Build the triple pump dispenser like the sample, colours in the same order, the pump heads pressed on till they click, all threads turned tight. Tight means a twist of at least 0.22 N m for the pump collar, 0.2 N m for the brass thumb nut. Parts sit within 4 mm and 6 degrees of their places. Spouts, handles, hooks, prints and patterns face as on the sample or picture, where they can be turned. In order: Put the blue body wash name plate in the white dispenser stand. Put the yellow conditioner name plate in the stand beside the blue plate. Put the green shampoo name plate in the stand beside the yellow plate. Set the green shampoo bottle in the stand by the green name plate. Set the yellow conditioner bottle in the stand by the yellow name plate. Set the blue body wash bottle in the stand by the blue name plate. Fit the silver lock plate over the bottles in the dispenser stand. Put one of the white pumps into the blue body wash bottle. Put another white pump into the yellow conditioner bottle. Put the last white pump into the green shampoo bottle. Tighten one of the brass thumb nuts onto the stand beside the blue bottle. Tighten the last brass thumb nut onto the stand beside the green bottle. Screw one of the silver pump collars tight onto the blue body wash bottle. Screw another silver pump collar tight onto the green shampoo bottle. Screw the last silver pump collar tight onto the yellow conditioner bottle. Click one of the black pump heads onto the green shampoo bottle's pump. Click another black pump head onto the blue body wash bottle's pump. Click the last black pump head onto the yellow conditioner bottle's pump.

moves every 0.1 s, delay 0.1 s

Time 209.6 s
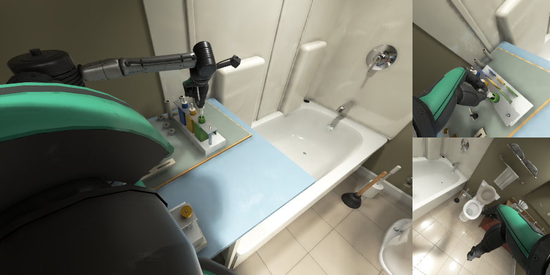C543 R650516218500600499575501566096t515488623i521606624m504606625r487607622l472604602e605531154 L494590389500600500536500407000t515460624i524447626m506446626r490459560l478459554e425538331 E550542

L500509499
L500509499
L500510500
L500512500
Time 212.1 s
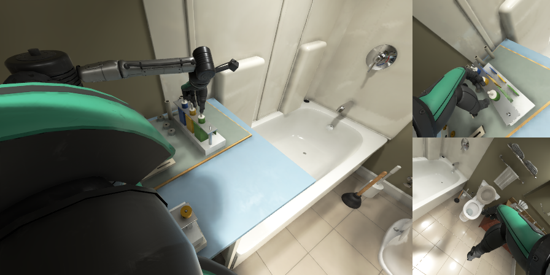C543 R650516218500600499575501566096t515488623i521606624m504606625r487607622l472604602e605531154 L492590388501600501542500409033t515477625i524429625m506429625r490460566l478461560e424538331 E550542

L462495487499481501500e482496486
L460502486499481501500
L461506486500481500500
L460507486500481500500
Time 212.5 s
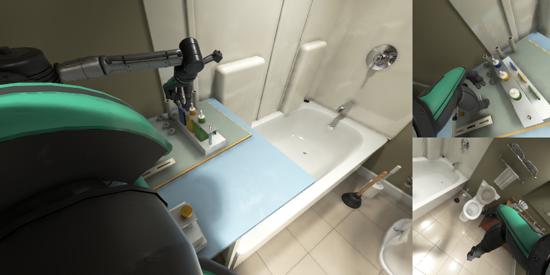C543 R650516218500600499575501566096t515488623i521606624m504606625r487607622l472604602e606531155 L477586382500600501566500425034t515478625i524429625m506429625r490460566l478461560e417535325 E550542

L461507485499482500500
L461507486499482501500
L461507486499481501500e487497482
L460507486500481500500e486498479
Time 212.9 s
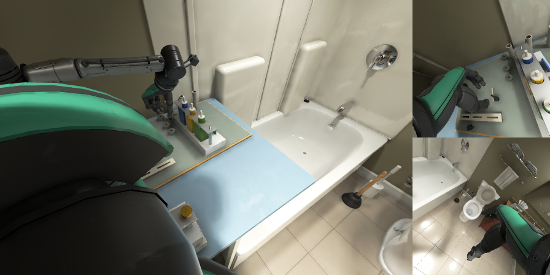C543 R650516218500600499575501566096t515488623i521606624m504606625r487607622l472604602e606531155 L460590376500600501584500446034t515478625i524429625m506429625r490460566l478461560e410532316 E550542

L461507486500482500500
L461507486499482500500
L461506487499481500500
L461507486500481501500
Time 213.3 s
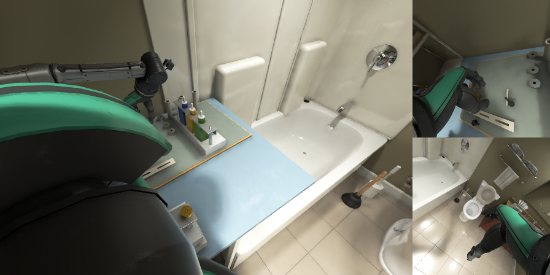C543 R650516218500600499575501566096t515488623i521606624m504606625r487607622l472604602e606531155 L443593369501600501596499471034t515478625i524429625m506429625r490460566l478461560e404530306 E550542

L461507486500482501500e493489481
L460507486500482500500e495488482
L461508487500482500500
L462510487500481500500
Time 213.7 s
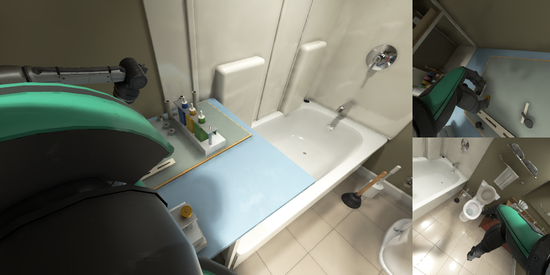C543 R650516218500600499575501566096t515488623i521606624m504606625r487607622l472604602e605531155 L425596363500600501600500499034t515478625i524429625m506429625r490460566l478461560e401526298 E550542

L463514487499481500500
L464518488499482500500
L467522489500482500500
L470526489500481501500e498507498
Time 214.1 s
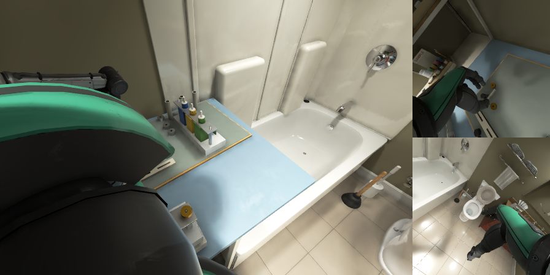C543 R650516218500600499575501566096t515488623i521606624m504606625r487607622l472604602e605531155 L409602357501600500596499527034t515478625i524429625m506429625r490460566l478461560e400525293 E550542

L474530491500481501500
L480535493500482500500
L485537495500483500500
L490536497500483500500
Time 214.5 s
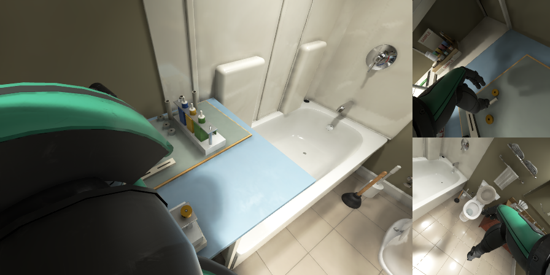C543 R650516218500600499575501566096t515488623i521606624m504606625r487607622l472604602e606531155 L398616353501600501585499553034t515478625i524429625m506429625r490460566l478461560e399529294 E550542

L495532498500486500500
L498525499500490500500e504514513
L499515500500494500500e503510509
L500505500
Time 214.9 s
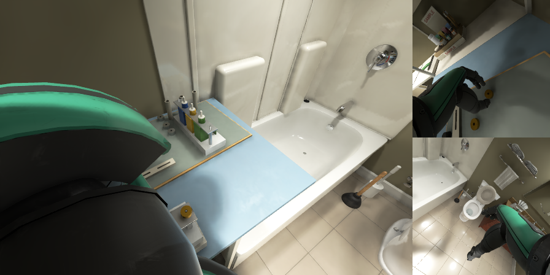C543 R650516218500600499575501566096t515488623i521606624m504606625r487607622l472604602e605531154 L395630352501600501572499569034t515478625i524429625m506429625r490460566l478461560e401534301 E550542

hold
hold
L500500500
L500503500
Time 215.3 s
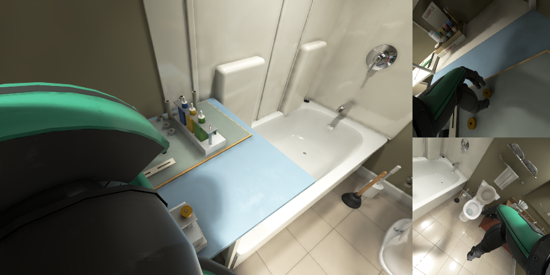C543 R650516218500600499575501566096t515488623i521606624m504606625r487607622l472604602e606531155 L395631352501600501570499571034t515478625i524429625m506429625r490460566l478461560e402535302 E550542

L500509500
L499511500
L499511500
L500508499
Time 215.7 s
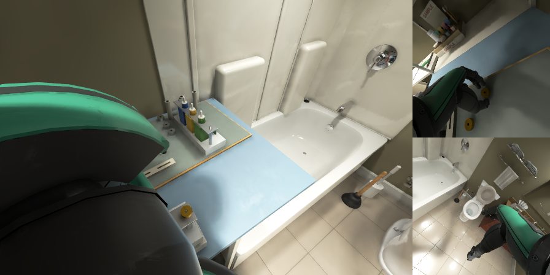C543 R650516218500600499575501566096t515488623i521606624m504606625r487607622l472604602e606531155 L394634352501600501570499571034t515478625i524429625m506429625r490460566l478461560e402536304 E550542

hold
hold
hold
Lt500493500i500505500m500505500
hold
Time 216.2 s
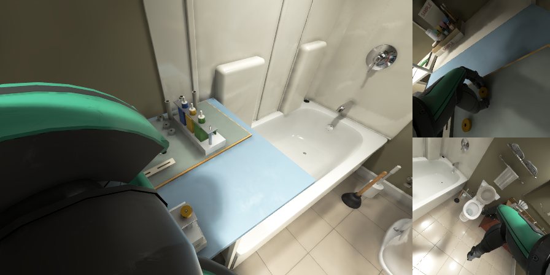C543 R650516218500600499575501566096t515488623i521606624m504606625r487607622l472604602e605531155 L395636352501600501571499571034t515478625i524429625m506429625r490460566l478461560e403536305 E550542

Lt500493500i500505500m500505500
Lt500494500i500505500m500505500
Lt500494499i500505500m500505500
Lt500493499i500505500m500505500
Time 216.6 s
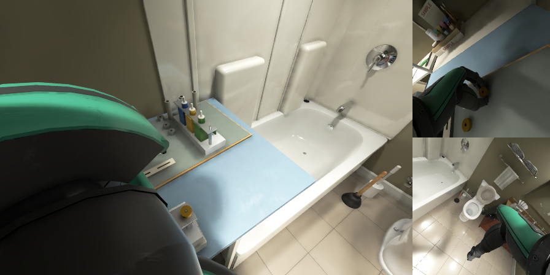C543 R650516218500600499575501566096t515488623i521606624m504606625r487607622l472604602e605531155 L394636352501600501571499571021t515472625i524435626m506436625r490460566l478461560e403536305 E550542

Lt500498499i499500500m500505500
Lt501493498i499503499m500502499
Lt501487497i499506498m500503498r500500497l501500498
Lt501485496i499507498m500504497
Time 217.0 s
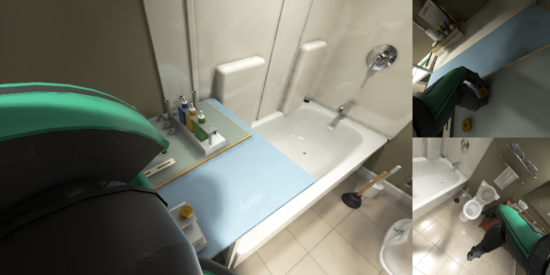C543 R650516218500600499575501566096t515488623i521606624m504606625r487607622l472604602e606531155 L394636352501600501570499571019t515471625i524437626m506438626r490460566l478461560e403536305 E550542

Lt501488497i499506498m500504498r500500497l501499497
Lr500500497
Ll501500497
Lr500500497l500500498
Lt501488496l500500498
L502495502500501501500i499507498r500499497l500500498
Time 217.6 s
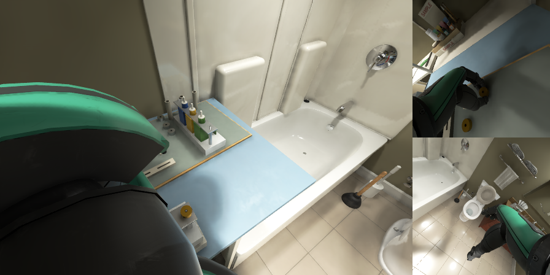C543 R650516218500600499575501566096t515488623i521606624m504606625r487607622l472604602e605531155 L394636352501600501571499571018t515470625i524436625m506438625r490460561l479460555e403536305 E550542

L504486505500503501500t501487496l500499498
L512480513500507500500t501488497r500499498l500499498
L523479523500510500500
L531480532500513500500t501486497i499508498m499506498r500499499l500499499
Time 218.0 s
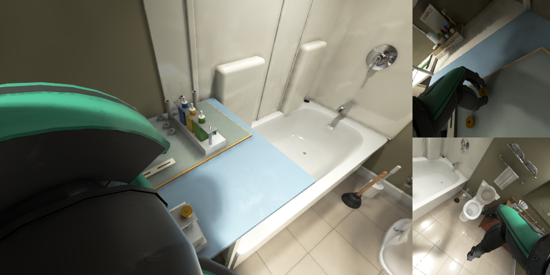C543 R650516218500600499575501566096t515488623i521606624m504606625r487607622l472604602e606531155 L397631355500600501574499567017t515470624i524436625m506438625r490459558l478459552e403535304 E550542

L534482536500514500500t501485496l500499499e511506520
L536483538500514500500r500499499e513509522
L536482538500514500500i499509497r499499499
L535482537500514500500
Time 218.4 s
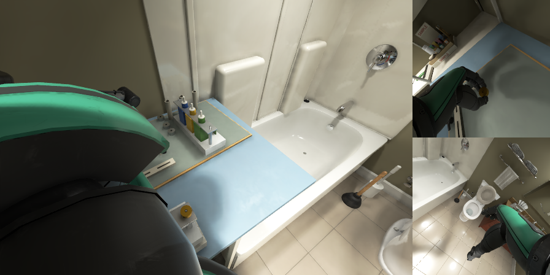C543 R650516218500600499575501566096t515488623i521606624m504606625r487607622l472604602e605531155 L411623370500600501586499551017t515469625i524436626m506438625r490458557l478458551e407537312 E550542

L535483537500515500500
L536482537501515500500
L536482537501514500500
L536482537501514500500
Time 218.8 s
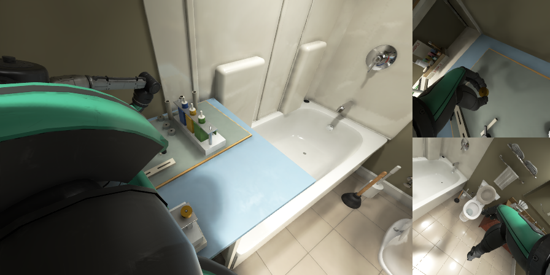C543 R650516218500600499575501566096t515488623i521606624m504606625r487607622l472604602e606531155 L426616386500600500595500531017t514469625i524437625m506438625r489457556l478458551e416539323 E550542

L536482537501514500500
L535482538501515500500
L535482537501515500500
L535483537501514500500
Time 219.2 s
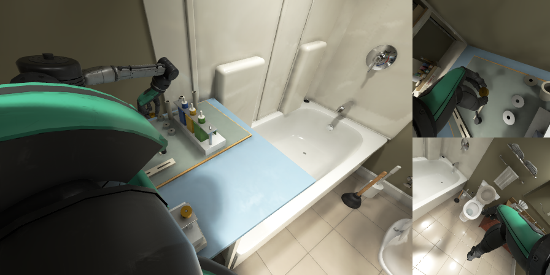C543 R650516218500600499575501566096t515488623i521606624m504606625r487607622l472604602e605531154 L442608403501600500600499510017t514469625i524437625m506438625r489457556l478458551e427541333 E550542

L535483537501514500500
L535483537501514500500
L534484535501514500500e539497514
L527492529501512500500
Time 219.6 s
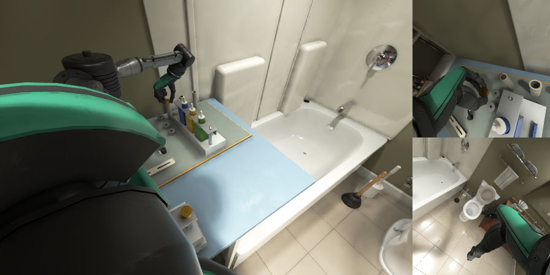C543 R650516218500600499575501566096t515488623i521606624m504606625r487607622l472604602e605531154 L457600419501600500599499488017t514469625i524437625m506438625r489457556l478458551e443542341 E550542

L517503519501508500500
L508510510501504500500
L502506504501502500500
hold
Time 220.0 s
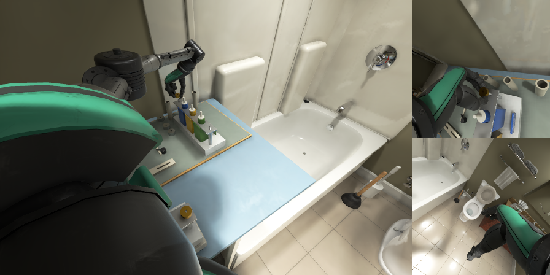C543 R650516218500600499575501566096t515488623i521606624m504606625r487607622l472604602e605532154 L465601428501600500597499476017t514469625i524437625m506438625r489457556l478458551e454543344 E550542

hold
Lt503485495m500506497
L500501500
L500504500501500501500
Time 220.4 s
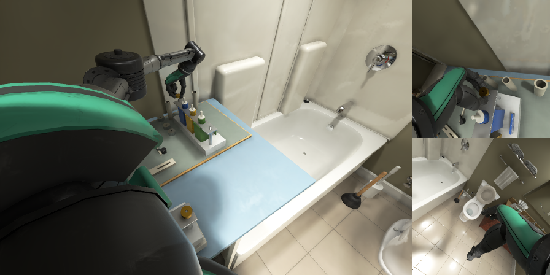C543 R650516218500600499575501566096t515488623i521606624m504606625r487607622l472604602e605532154 L465601428501600501597499475017t514469624i524437625m506438625r489457556l478458551e454543344 E550542

L500506500
L500505500500500501500
L501503500
hold
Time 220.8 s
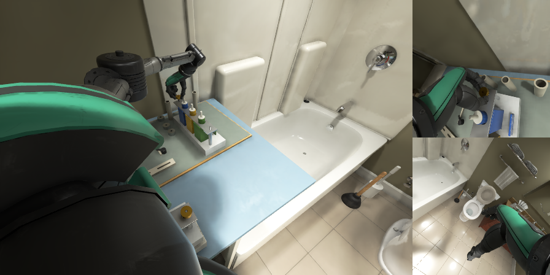C543 R650516218500600499575501566096t515488623i521606624m504606625r487607622l472604602e605532154 L465603429500600501597501475017t515469624i524437625m506438625r489457556l478458551e455544344 E550542

L500501501
L499501501
L498501500
hold
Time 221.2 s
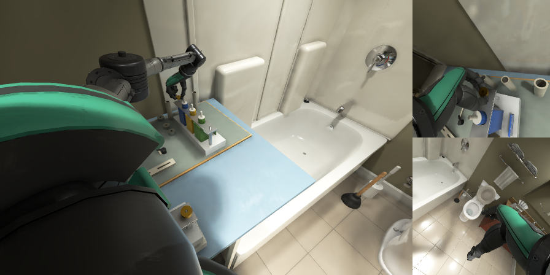C543 R650516218500600499575501566096t515488623i521606624m504606625r487607622l472604602e605532155 L465604429499600501597501475017t515469624i524437625m506439624r489457556l478458551e456544345 E550542

L499501499
L500500498
L501500499
L501501500
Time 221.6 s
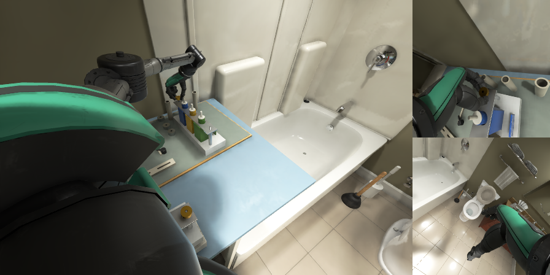C543 R650516218500600499575501566096t515488623i521606624m504606625r487607622l472604602e605532154 L465604428499600501597501475017t515469624i524437625m506439624r489457556l478458551e454544344 E550542

L500501501
hold
hold
hold
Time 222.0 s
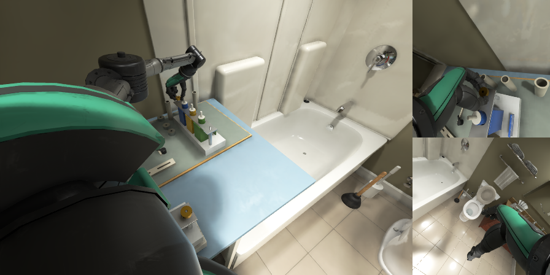C543 R650516218500600499575501566096t515488623i521606624m504606625r487607622l472604602e605532154 L465605429499600501597501475017t515469624i524437625m506439624r489457556l478458551e455544344 E550542

L500503499502500500500
L500507499503501499500
L500505500501506499500t501485496i498509497m500505499
L500500501499514500500
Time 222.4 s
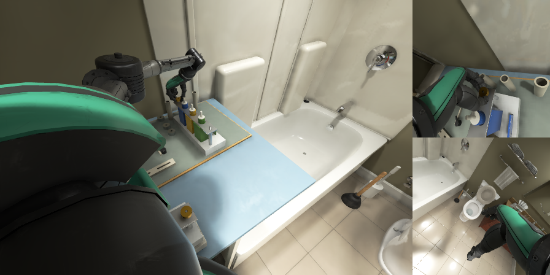C543 R650516218500600499575501566096t515488623i521606624m504606625r487607622l472604602e605532154 L465606429500600504596501474017t515469624i524437625m506439624r489457556l478458551e453545344 E550542

L500500501498526500500
L500500502498535500500
L500499501499539500500
L500499501499538501500
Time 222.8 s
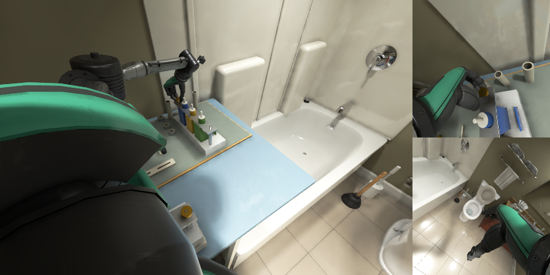C543 R650516218500600499575501566096t515488623i521606624m504606625r487607622l472604602e605532154 L465606429500600501577500437017t514470624i524437625m506438625r489457556l478458551e443543341 E550542

L501499501500529501500
L501499501500519500500t501489497i499507498m500504498
L501499501500510499500t500496499i500502499m500501499
Lt500501500i500499500m500499500
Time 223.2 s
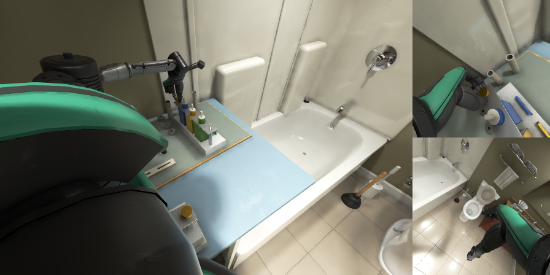C543 R650516218500600499575501566096t515488623i521606624m504606625r487607622l472604602e606532154 L465606429499600500548501412017t514470625i524437625m506439625r489457556l478458551e432542336 E550542

Li500498500m500499500
Lt500501500i500498500m500498500
L500499500500500500500t501502500i500497500m500498500
L500500500t501505500i500494500m500493500r500501501l500501501
Lt501507499i500493500m500492500r501503503l500500503
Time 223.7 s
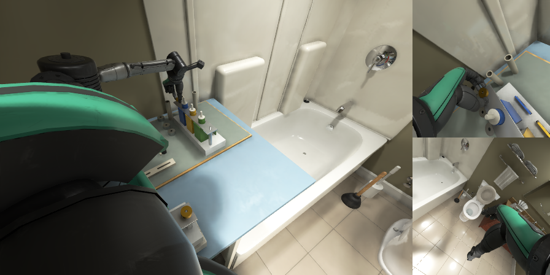C543 R650516218500600499575501566096t515488623i521606624m504606625r487607622l472604602e605532154 L465605429500600501546501411023t514473625i524434625m506436625r489457556l478458551e431542336 E550542

Li500496500r500502506l501502505
Lt500502500l501501503
Lr500500503l501502503
Lr500500502l501501503
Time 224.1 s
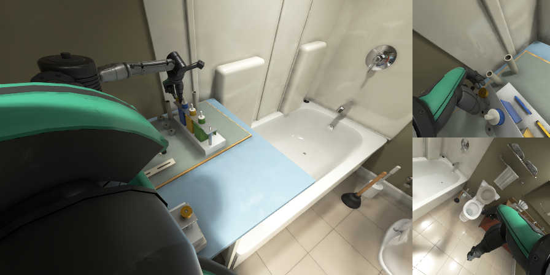C543 R650516218500600499575501566096t515488623i521606624m504606625r487607622l472604602e605532154 L465606429500600501546501411036t515479624i524428625m506428625r490460561l478460556e432542336 E550542

Lr500500502
Lr500500502l500500502
Lr500500502
L499499501r500500502l500500501
L497499506
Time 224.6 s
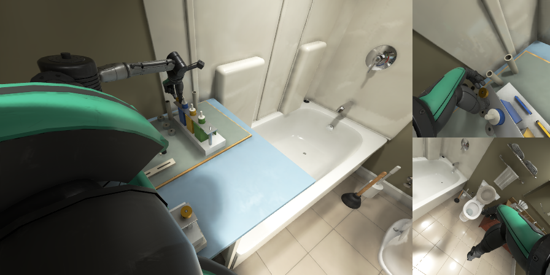C543 R650516218500600499575501566096t515488623i521606624m504606625r487607622l472604602e605532154 L465606429500600501547501411036t515479625i524428625m506428625r490460565l479461559e432542336 E550542

L494499511
L492499508
L491499503
L489500502t500494499
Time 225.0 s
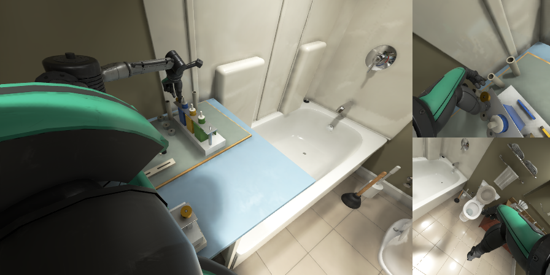C543 R650516218500600499575501566096t515488623i521606624m504606625r487607622l472604602e605532154 L463605432500600500546500411041t515484625i524428625m506428625r490460566l479461559e433542337 E550542

L489500504t500492499
L490500507t500490499
L493500510t500487498
L498500511t502486498
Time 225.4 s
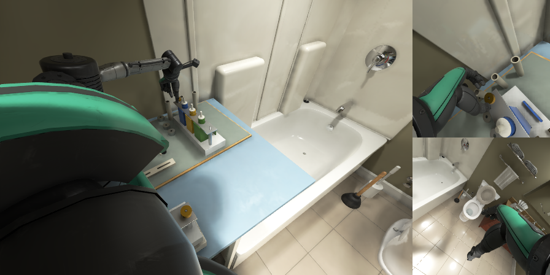C543 R650516218500600500575501566096t515488623i521606624m504606625r487607622l472604602e605532155 L460605433500600500546501411044t513487625i524428625m506428625r490460566l479461559e432542337 E550542

L502500511t505487498
L506500509t506491499
L509500506t506495500
L511500503t506500501
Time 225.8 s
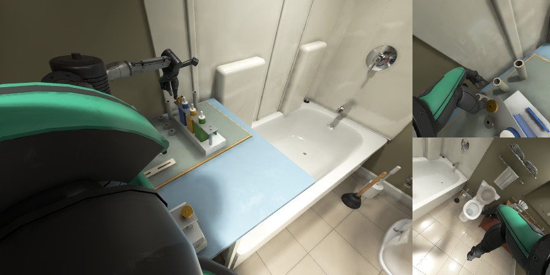C543 R650516218500600499575501566096t515488623i521606624m504606625r487607622l472604602e606532154 L459605437500600500546500411029t512472622i524428625m506428625r490460566l479461559e436543338 E550542

L511500501t504503502
L508500498t502506502
L507500495t501508502
L505500492t499509501
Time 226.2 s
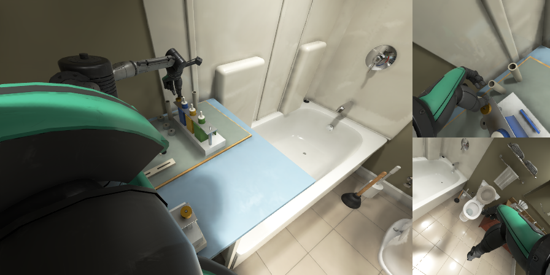C543 R650516218500600499575501566096t515488623i521606624m504606625r487607622l472604602e605532154 L463605437500600501546501411027t518470623i524428625m506428625r490460566l479461559e438543339 E550542

L503501491t497510501
L499501490t496512501
L496500490t495511501
L493500492t493508500
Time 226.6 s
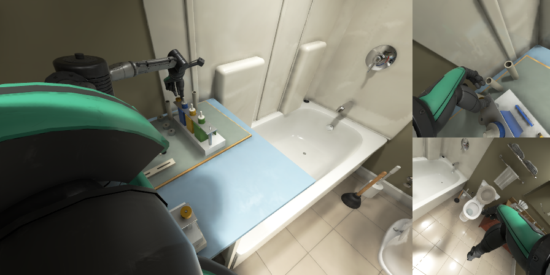C543 R650516218500600499575501566096t515488623i521606624m504606625r487607622l472604602e605532154 L465605434500600501547501411033t520476624i524428625m506428625r490460566l479461559e436543338 E550542

L490500494t493504500
L489500497t495500500
L489500501t496497500
L492500504t498495500
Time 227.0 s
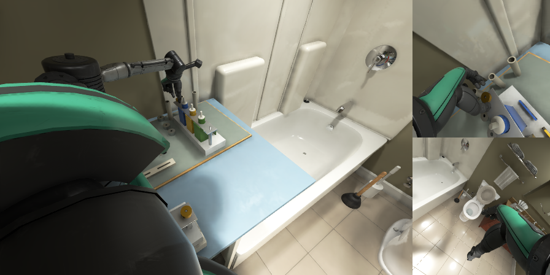C543 R650516218500600499575501566096t515488623i521606624m504606625r487607622l472604602e605532155 L462605432500600501547501412043t514486625i524428625m506428625r490460566l479461559e432542336 E550542

L494500506t500494499
L495500508t501492499
L498500509t503491499
L501499510t504490499
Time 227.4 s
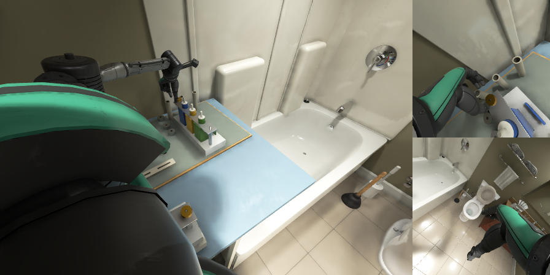C543 R650516218500600499575501566096t515488623i521606624m504606625r487607622l472604602e605532155 L459606434499600500546501411042t510485624i524428625m506428625r490460566l479461559e433542337 E550542

L505499509t506490500
L509500507t507492500
L512500505t508495500
L513500502t509500500
